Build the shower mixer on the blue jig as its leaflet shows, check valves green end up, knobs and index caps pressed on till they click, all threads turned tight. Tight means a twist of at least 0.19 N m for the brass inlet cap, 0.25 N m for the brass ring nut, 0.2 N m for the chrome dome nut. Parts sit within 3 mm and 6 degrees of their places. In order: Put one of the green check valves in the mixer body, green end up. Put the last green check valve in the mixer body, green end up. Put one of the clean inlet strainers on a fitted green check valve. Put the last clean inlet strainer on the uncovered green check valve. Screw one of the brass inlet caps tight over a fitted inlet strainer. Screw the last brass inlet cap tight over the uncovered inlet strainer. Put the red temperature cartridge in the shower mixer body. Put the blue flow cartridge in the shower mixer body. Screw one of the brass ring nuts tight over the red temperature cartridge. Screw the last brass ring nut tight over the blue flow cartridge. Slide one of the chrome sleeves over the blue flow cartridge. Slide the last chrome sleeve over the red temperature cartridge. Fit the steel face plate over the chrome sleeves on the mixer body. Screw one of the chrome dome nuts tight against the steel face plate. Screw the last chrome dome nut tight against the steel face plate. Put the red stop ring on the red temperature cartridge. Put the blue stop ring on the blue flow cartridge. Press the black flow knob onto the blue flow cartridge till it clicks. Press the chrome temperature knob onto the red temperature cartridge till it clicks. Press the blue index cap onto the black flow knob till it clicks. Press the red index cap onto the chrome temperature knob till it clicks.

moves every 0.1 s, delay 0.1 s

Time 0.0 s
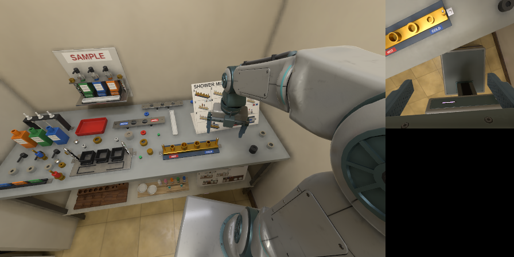C550 R531613338500600501598500482110e540519258 E511550

hold
R503501499
R508502498500501500460
R518505496500504500460
R529507493500506500460
R540511488500508500461
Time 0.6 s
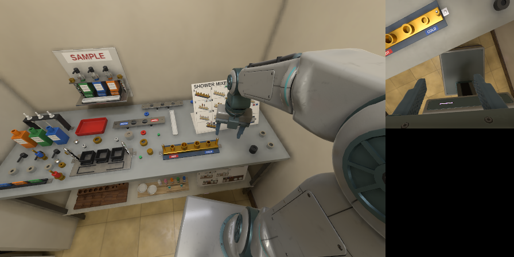C550 R536615337500600501598500478056e540519258 E511550

R549513485500510500500
R553515481500511500500
R554516479500512500500
R553517477500512500500
R553516475500512499500
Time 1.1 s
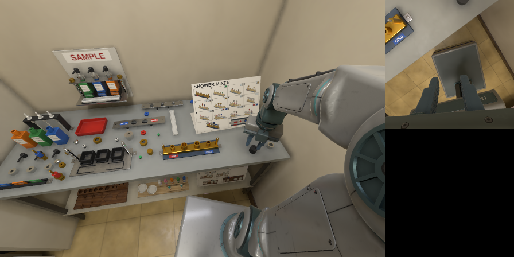C550 R562622328499600501592501460031e541519255 E511550

R552516473499512499500
R550517470499512499500
R548517468500512500500
R547517466500512500500
R546516463500512499500
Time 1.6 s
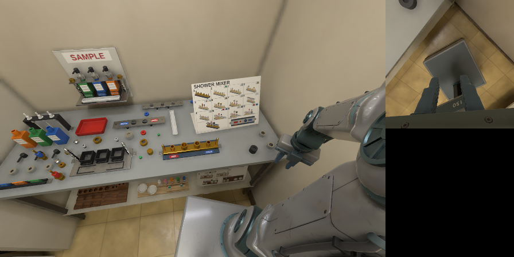C550 R588631313499600501581501441031e545519258 E511550

R544517462499512499500
R542517460499512499500
R541516458500512500500
R539516456500512500500
R537516454499512499500
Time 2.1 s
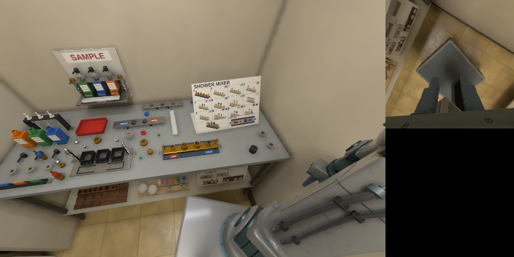C550 R611639292499600501566501425031e554519263 E511550

R534516454499512499500
R533516453500511499500
R529515456500510500500
R524512461499509500500
R516509471499507500500
